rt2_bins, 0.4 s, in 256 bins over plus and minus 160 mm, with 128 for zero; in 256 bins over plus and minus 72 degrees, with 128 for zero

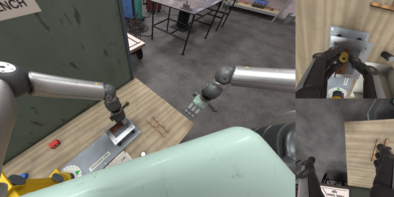R 375 -421 216, 15 -8 -99, -48 87 -14, 126, tips 0 -86 138, 23 85 140, 0 85 140, -23 84 140. L 447 68 139, -1 0 -100, -83 -55 1, 19, tips 0 17 145, 23 -11 145, 0 -20 147, -23 -11 145. Base. Camera 123 -23 836, 54 -16 -83, -28 -96 0

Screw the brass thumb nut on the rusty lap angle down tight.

0 128 128 128 128 128 128 0 128 128 128 128 128 128 128 128 128 128 128 128 128 128 128 128 128 120 247 128 130 129 128 126 129 128 126 129 128 126 129 128 128 128
